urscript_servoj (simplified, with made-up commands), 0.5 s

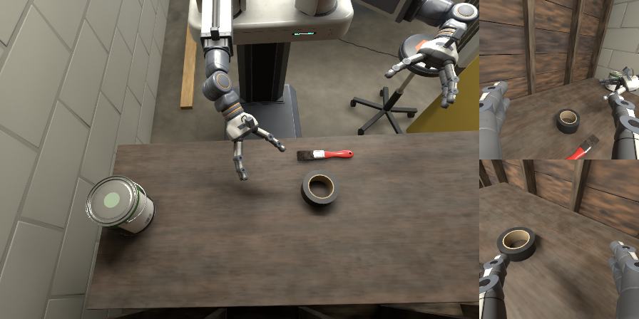R joints 1 82 9 51 -40 20, 651 -57 176, 71 49 -50, 61 -79 10, 126, tips 0 -75 146, 12 74 147, -12 74 147. L joints 48 90 4 84 -84 2, 531 337 327, 80 -60 -11, -60 -80 3, 126, tips 0 75 145, 12 -74 147, -12 -74 147. Torso joints 648. Camera 975 -96 885, -42 -3 -91, 2 100 -5
right: servoj([0.0148, 1.4390, 0.009, 0.8865, -0.6959, 0.3562])
right: rq_move(0)
right: set_thumb([0.000, -0.075, 0.146])
right: set_index([0.012, 0.074, 0.147])
right: set_middle([-0.012, 0.074, 0.147])
left: servoj([0.8291, 1.5674, 0.004, 1.4651, -1.4734, 0.0408])
left: rq_move(0)
left: set_thumb([0.000, 0.075, 0.145])
left: set_index([0.012, -0.074, 0.147])
left: set_middle([-0.012, -0.074, 0.147])
set_torso([0.648])

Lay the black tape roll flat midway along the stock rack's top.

right: servoj([-0.3060, 1.4520, 0.030, 0.2314, -0.6554, 1.2153])
